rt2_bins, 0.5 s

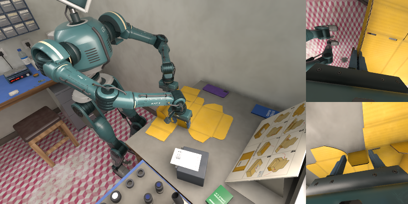R 562 -8 35, 2 19 -98, -100 10 0, 67. L 413 161 41, 1 -2 -100, 99 -11 1, 3. Base. Camera 792 -579 729, -43 63 -65, 87 47 -12

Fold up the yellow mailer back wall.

0 128 128 128 127 126 128 150 128 128 128 128 128 128 249 128 128 128
